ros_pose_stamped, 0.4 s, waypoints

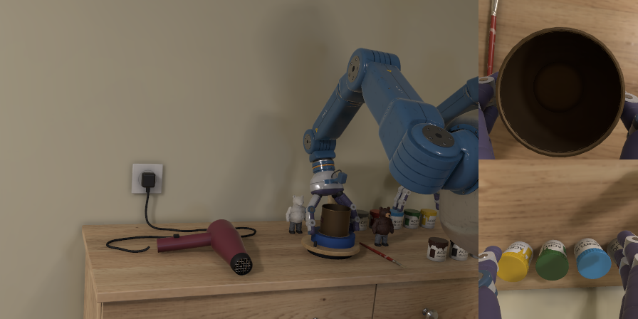R 659 -225 81, 0 0 -100, 0 100 0, 126, tips 0 -75 146, 12 74 147, -12 74 147. L 530 137 62, -43 -5 -90, -9 100 -1, 113, tips 0 66 145, 12 -64 147, -12 -64 147. Camera -707 858 467, 93 -33 -17, -33 -94 8
right_pose: {position: {x: 0.6591, y: -0.2248, z: 0.0814}, orientation: {x: 0.000, y: -1.000, z: 0.000, w: 0.002}}
right_gripper: {position: 0.1261}
right_thumb: {thumb_x: 0.0000, thumb_y: -0.0749, thumb_z: 0.1456}
right_index: {index_x: 0.0115, index_y: 0.0736, index_z: 0.1467}
right_middle: {middle_x: -0.0115, middle_y: 0.0736, middle_z: 0.1467}
left_pose: {position: {x: 0.5299, y: 0.1370, z: 0.0621}, orientation: {x: 0.042, y: -0.974, z: 0.016, w: 0.223}}
left_gripper: {position: 0.1129}
left_thumb: {thumb_x: 0.0000, thumb_y: 0.0660, thumb_z: 0.1454}
left_index: {index_x: 0.0115, index_y: -0.0640, index_z: 0.1468}
left_middle: {middle_x: -0.0115, middle_y: -0.0638, middle_z: 0.1469}

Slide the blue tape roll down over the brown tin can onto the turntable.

right_pose: {position: {x: 0.6589, y: -0.2248, z: 0.0816}, orientation: {x: 0.000, y: -1.000, z: 0.000, w: 0.001}}
left_pose: {position: {x: 0.5315, y: 0.1391, z: 0.1415}, orientation: {x: 0.042, y: -0.974, z: 0.016, w: 0.224}}
left_gripper: {position: 0.1261}
left_thumb: {thumb_x: 0.0000, thumb_y: 0.0761, thumb_z: 0.1453}
left_index: {index_x: 0.0115, index_y: -0.0741, index_z: 0.1470}
left_middle: {middle_x: -0.0115, middle_y: -0.0737, middle_z: 0.1470}
